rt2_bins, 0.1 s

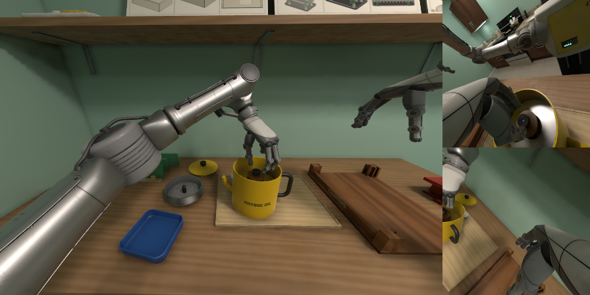R 409 -537 291, 0 0 -100, 100 0 0, 104, tips 9 -10 133, 25 112 135, 7 113 135, -11 113 131. L 505 -234 169, 0 0 -100, 87 50 0, 38, tips 14 -24 134, 25 -78 135, 7 -78 135, -11 -43 71. Base. Head -14 24. Camera 144 -26 410, 89 -22 -41, -24 -97 0

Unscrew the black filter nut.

0 128 128 128 128 128 128 0 128 128 128 128 128 128 128 128 128 128 128 128 128 128 123 128 128 128 180 128 127 128 128 129 128 128 129 128 128 128 128 128 128 128 128 128
